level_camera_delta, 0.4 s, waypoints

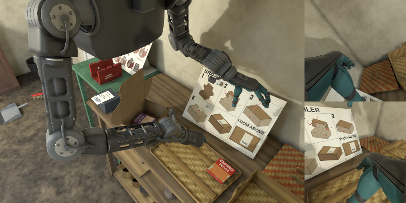R 186 729 603, 10 87 48, 98 -1 -18, 68, tips 15 -10 124, 15 103 125, 7 43 74, -10 40 66. L 388 531 619, 33 93 -16, -82 37 43, 96, tips 15 12 123, 21 -106 124, 4 -106 125, -13 -107 122. Base. Camera 832, 0 64 77, 100 0 0

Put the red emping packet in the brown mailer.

R573514435500549500500t500500500i500500500m500500500r500500500 L500500500500500500500t500500500i500500500m500500500r500500500 B500500500
